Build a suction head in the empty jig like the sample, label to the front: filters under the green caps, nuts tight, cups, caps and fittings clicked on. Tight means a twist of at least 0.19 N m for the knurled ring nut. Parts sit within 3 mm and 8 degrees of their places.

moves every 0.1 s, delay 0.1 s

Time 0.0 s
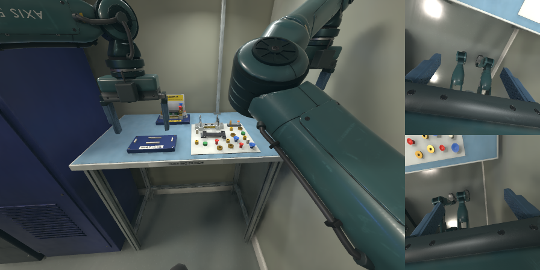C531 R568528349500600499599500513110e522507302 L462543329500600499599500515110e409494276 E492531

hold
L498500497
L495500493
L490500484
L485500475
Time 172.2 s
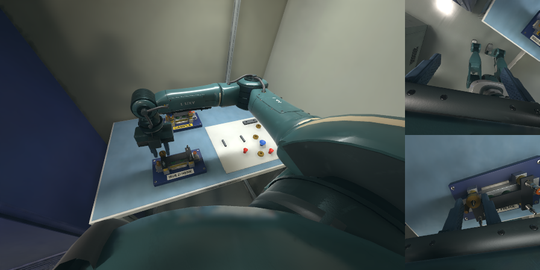C545 R464603327502600500594498533033e536549345 L418538257500600499582500557110e385498191 E466546

R500500500500441500500
R500500500500449500467
R500500500500491500500
R500500500500535500500
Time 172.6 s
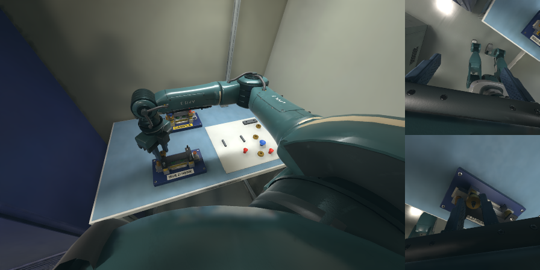C545 R464603327502600501547498588025e536548345 L418538257500600499582500557110e385498191 E466546

R499500499500555500500
R499500499500559500500e500501500
R499500499500559500500
R499500499500560500500
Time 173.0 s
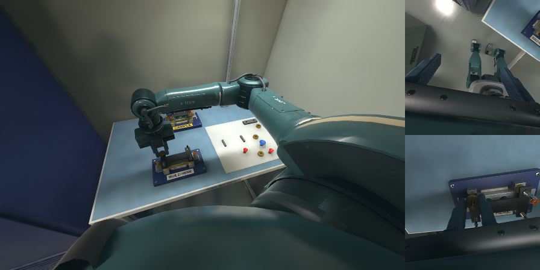C545 R464603327502600501596497528024e536549345 L418538257500600499582500557110e385498191 E466546

R499500499500559500500
R499500499500559500500
R498500499500560500500
R498500499500559500500
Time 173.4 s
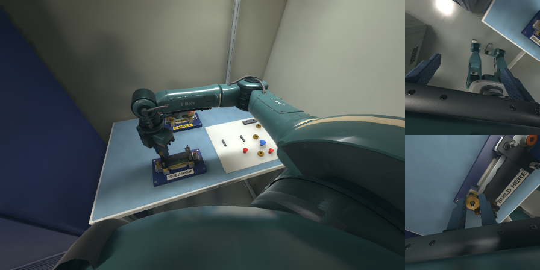C545 R464603327502600500582498442024e536550345 L418538257500600499582500557110e385498191 E466546

R498500499500559500500
R498500499500560500500
R498500499500560501500
R498500499501559501500
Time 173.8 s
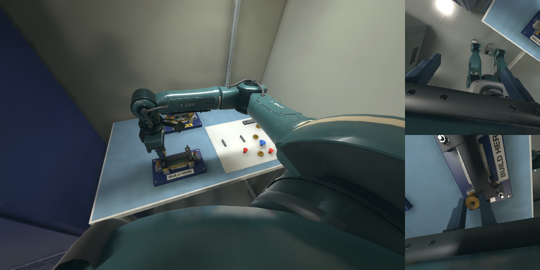C545 R464603327503600500506500400024e536553344 L418538257500600499582500557110e385498191 E466546

R498500499501559500500
R498500499500559500500
R498500500500560500500
R499500500501560500500
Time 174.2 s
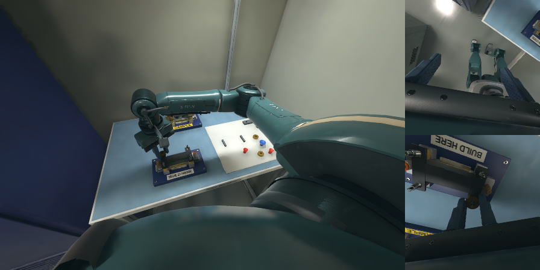C545 R464603327503600500426502433024e536556344 L418538257500600499582500557110e385498191 E466546

R499500500501559500500
R499500500501559500500
R499500500501559500500
R499500500500559500500
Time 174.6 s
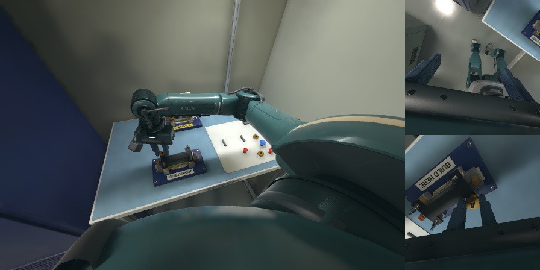C545 R464603327502600501401502516024e536559343 L418538257500600499582500557110e385498191 E466546

R499501500500559500500
R500501500500556500500
R500501500500534500500
R500501500500512500500
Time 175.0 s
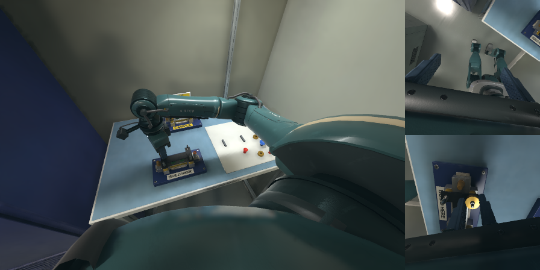C545 R464603327502600500445501583024e536562342 L418538257500600499582500557110e385498191 E466546

hold
hold
R500500500500475500510
R500499500500450500509
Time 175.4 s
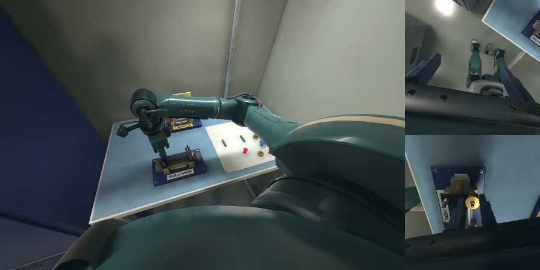C545 R464603327502600500444501583024e535563341 L418538257500600499582500557110e385498192 E466546

R500499500500442500500
R500500500500441500500
R500500500500441500500
R500500500500441500500
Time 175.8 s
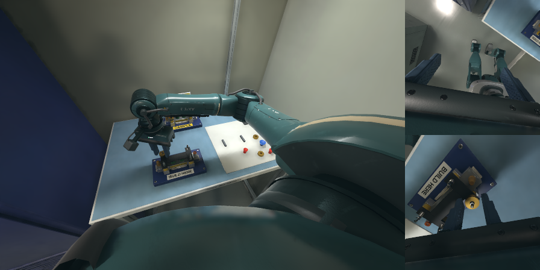C545 R464603327502600501401502510033e536559342 L418538257500600499582500557110e385498191 E466546

R500500500499441500500
R500499500499441500500
R500500500500441500500
R499500500500441500500
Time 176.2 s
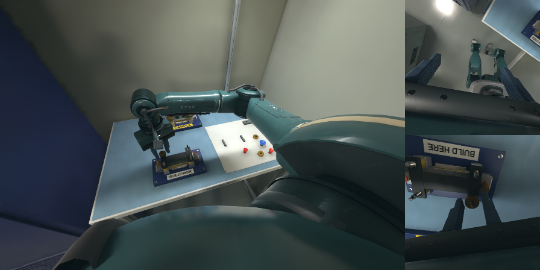C545 R464603327502600500430502429033e536556343 L418538257500600499582500557110e385498191 E466546

R500500500500441500500
R500499500500442500500
R500500500500441500500
R499500499499441500500
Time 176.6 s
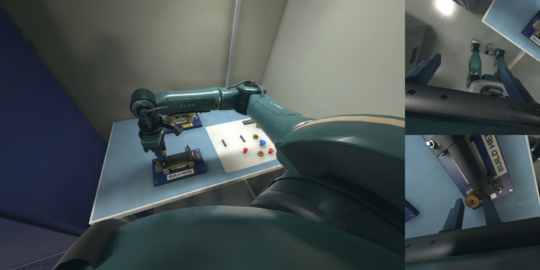C545 R464603327503600501512501401033e536553344 L418538257500600499582500557110e385498191 E466546

R500500500499441500500
R500500500500442500500
R500500500500441500500
R500500500500440500500
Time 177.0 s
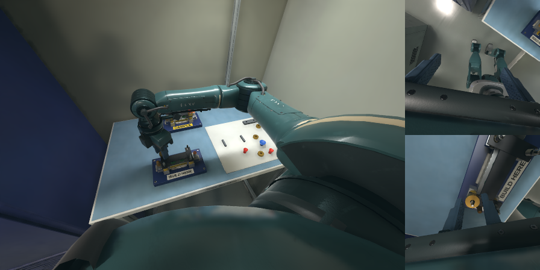C545 R464603327502600501585498448033e536551344 L418538257500600499582500557110e385498191 E466546

R500500500500442500500
R500499500500441500500
R500500500499441500500
R500500500499441500500
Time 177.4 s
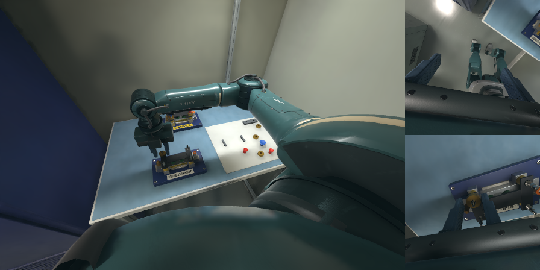C545 R464603327502600501594498534033e536549345 L418538257500600499582500557110e385498191 E466546

R500500500500442500500
R500500500501450500467
R500500500500491500500
R500500500500535500500e500499500
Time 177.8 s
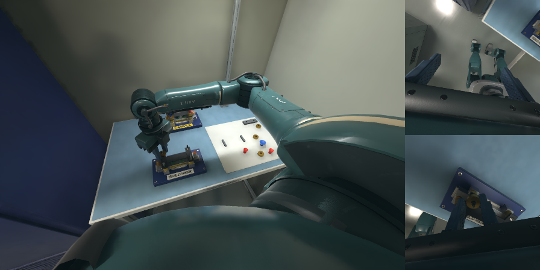C545 R464603327502600501546498589024e536548345 L418538257500600499582500557110e385498191 E466546

R499500498500555500500
R499500498500560500500
R499500498500559500500
R499500498500560500500
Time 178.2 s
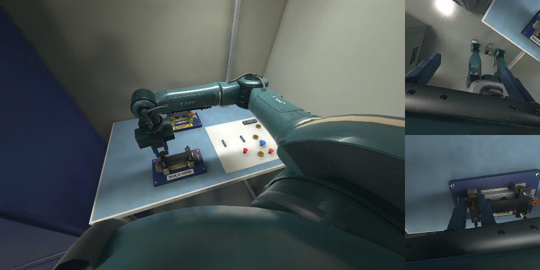C545 R464603327502600501596497528022e536548345 L418538257500600499582500557110e385498191 E466546

R499500498500559500500
R499500498500560501500
R498500498500560501500
R498500498500560501500
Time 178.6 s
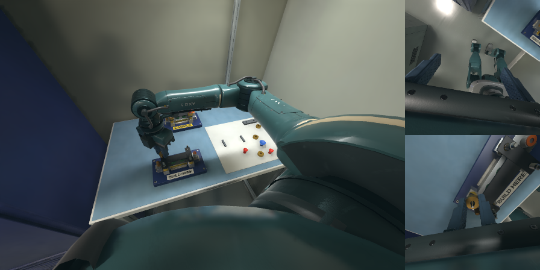C545 R464603327503600501582498443022e536551344 L418538257500600499582500557110e385498191 E466546

R498500498500560501500
R498500499500559501500
R498501499500560501500
R498501499500559501500
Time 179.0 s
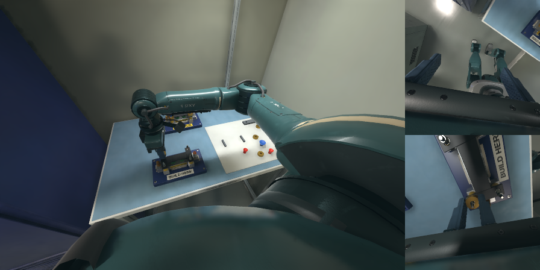C545 R464603327503600500506500400022e536553344 L418538257500600499582500557110e385498191 E466546

R498500499501559500500
R498500500501560500500
R498500500501560501500e499504499
R498500500501560501500
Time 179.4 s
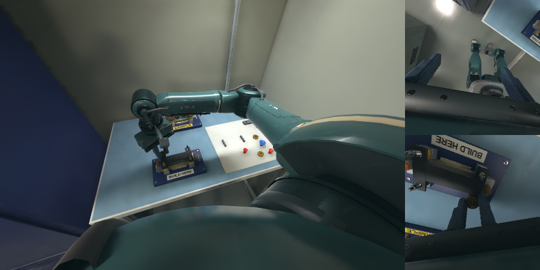C545 R464603327503600500427502432022e536556343 L418538257500600499582500557110e385498191 E466546

R498501500501560500500
R499501500500560500500
R499501500500560500500
R499501501500560500500
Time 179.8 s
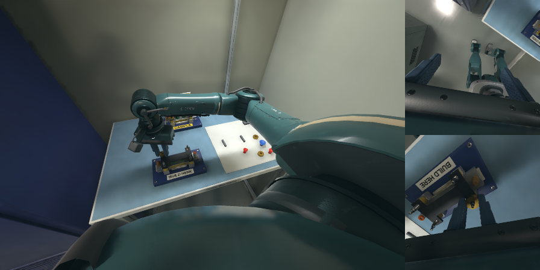C545 R464603327502600500401502515022e536559343 L418538257500600499582500557110e385498192 E466546

R499501501501559500500
R500501500501555500500
R500501500500534500500
R500501500500512500500
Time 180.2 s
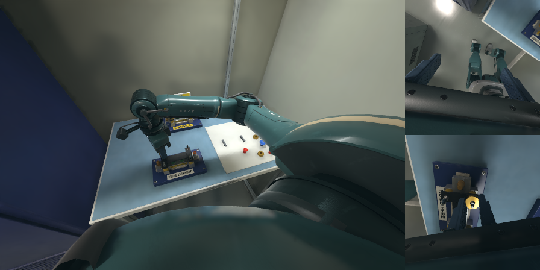C545 R464603327502600501444501583022e536562342 L418538257500600499582500557110e385498191 E466546

hold
hold
R500500500500475500511
R500500500500450500500
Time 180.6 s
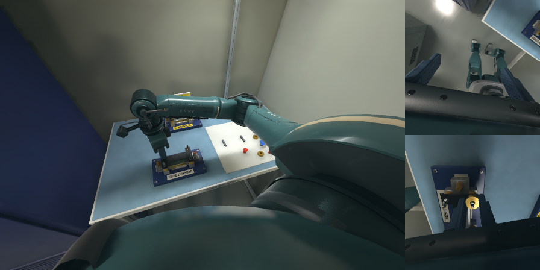C545 R464603327502600501444501583023e535563341 L418538257500600499582500557110e385498191 E466546

R500499500500441500500
R500499500500442500500
R500499500500441500500
R500500500499442500500
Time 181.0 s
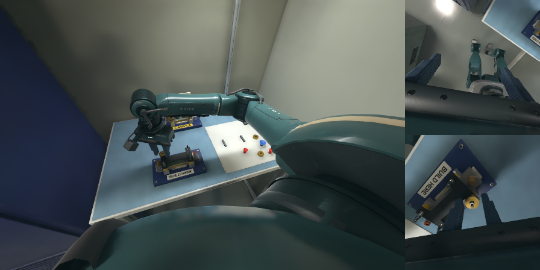C545 R464603327502600501400502510033e536559343 L418538257500600499582500557110e385498191 E466546

R500500500499441500500
R500500500500442500500
R500500500500441500500
R500500500500441500500
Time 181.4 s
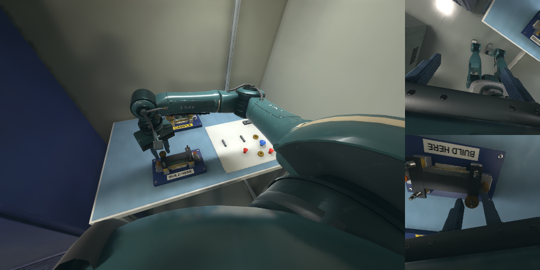C545 R464603327503600501431502428033e536556343 L418538257500600499582500557110e385498191 E466546

R500500500500442500500
R499499500500441500500
R500500500499442500500
R500500500499442500500
